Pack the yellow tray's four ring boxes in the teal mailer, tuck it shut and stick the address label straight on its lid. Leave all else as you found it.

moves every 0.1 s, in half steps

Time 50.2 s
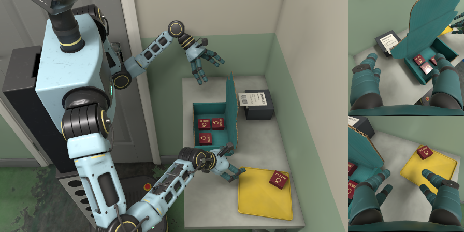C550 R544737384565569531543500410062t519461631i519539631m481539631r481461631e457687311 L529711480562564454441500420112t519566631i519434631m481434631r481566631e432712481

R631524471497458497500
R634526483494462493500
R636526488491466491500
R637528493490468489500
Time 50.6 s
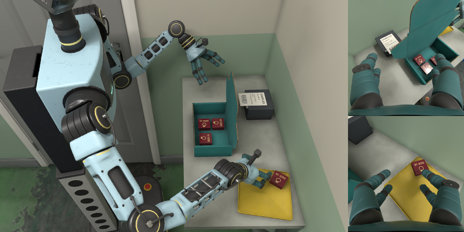C550 R566742381559569542561496421062t519461631i519539631m481539631r481461631e470683315 L529711480562564455441500419112t519566631i519434631m481434631r481566631e432712481

R631526495490470489500
R610522498491474491500
R581516501492482492500
R545508502493488495500
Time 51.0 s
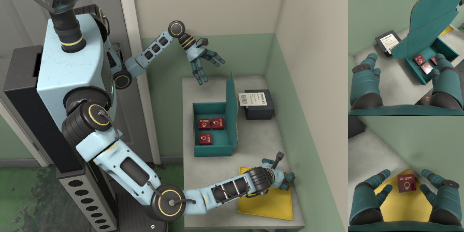C550 R584746380556568547571490430062t519461631i519539631m481539631r481461631e484684328 L529711480561564454441500419112t519566631i519434631m481434631r481566631e432712481

R518504504
R503500503498498499500
hold
hold
hold
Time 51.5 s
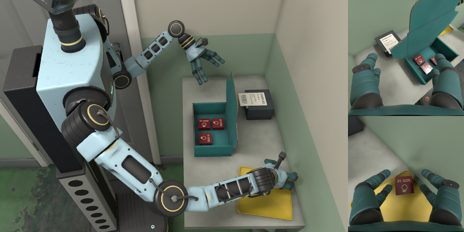C550 R586746381556568548572489432062t519461631i519539631m481539631r481461631e486684331 L529711480561564454441500420112t519566631i519434631m481434631r481566631e432712481

hold
hold
R496498505
hold
hold
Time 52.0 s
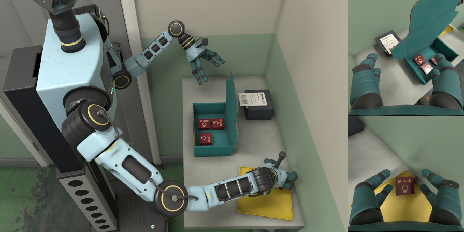C550 R586746381556568548572489432062t519461631i519539631m481539631r481461631e486684331 L529711480561564454441500420112t519566631i519434631m481434631r481566631e432712481

hold
hold
R502506505
R505518509
R510534513
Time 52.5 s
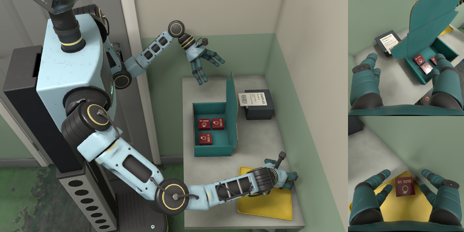C550 R586748382556568548572489432062t519461631i519539631m481539631r481461631e486685333 L529711480561564454441500420112t519566631i519434631m481434631r481566631e432712481

R509544515
R506544511
R501538507t500505500i500495500m500495500r500505500
R499524502i500495500
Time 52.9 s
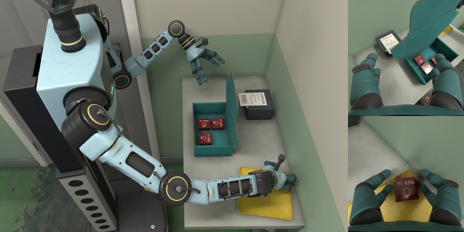C550 R588755383556568548572489432058t519463631i519537631m481537631r481463631e488687340 L529711480561564454441500420112t519566631i519434631m481434631r481566631e432712481

R497514501t500505500i500495500m500495500r500505500
Rt500505500i500495500m500495500r500505500
Rt500502500i500497500m500497500r500503500
Rt500505499i500492499m500492499r500508499
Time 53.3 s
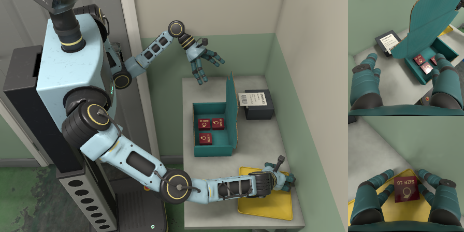C550 R588757383556568548572489432048t519468631i519532631m481533631r481466631e488688342 L529711480561564454441500420112t519566631i519434631m481434631r481566631e432712481

Rt500507498i500488498m500487498r500513498
Rt500508499i500488498m500486498r500514498
Rt500499501i500503501m500498500r500502500
Rr500502500
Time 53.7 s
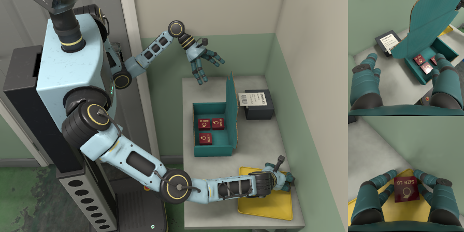C550 R588757383556568548572489432035t519473631i519525630m481532631r481467631e488688342 L529711480561564454441500420112t519566631i519434631m481434631r481566631e432712481

Rt500495501r500503500
R497488501m500497500
R497470501m500496500r500504500e503486477
R487444499500502500500
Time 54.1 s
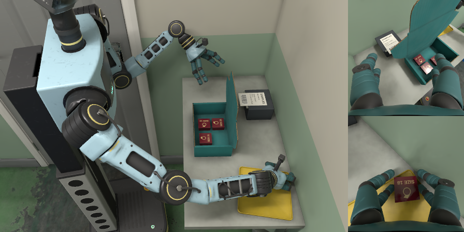C550 R588754383556568547572488432045t519469631i519530631m481533631r481467631e488687341 L529711480561564454441500420112t519566631i519434631m481434631r481566631e432712481

R466422498502506501500m500495500r500505499
R431422498505512504500
R393438499508520508500m500494500r500506499
R369458499511524509500r500506499
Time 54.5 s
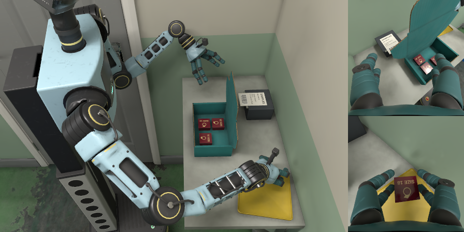C550 R577743382558568544566491426045t519469631i519530631m481533632r481468631e483682325 L529711480561564454441500420112t519566631i519434631m481434631r481566631e432712481

R358468500513528510500
R356472504512530508500m500493499r500507499
R359470507510534507500
R362470515507538503500m500492499
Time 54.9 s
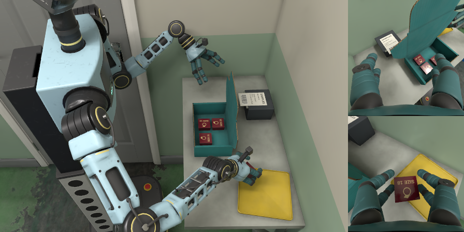C550 R554738383562569538552499415045t519469631i519531631m481532632r481468631e468681311 L529711480561564454441500420112t519566631i519434631m481434631r481566631e432712481

R369470525504542502500r500508499
R383472547500546500500m500492498
R406476574496548498500e466586562
R438482601495546498500m500491498r500509499e492610608
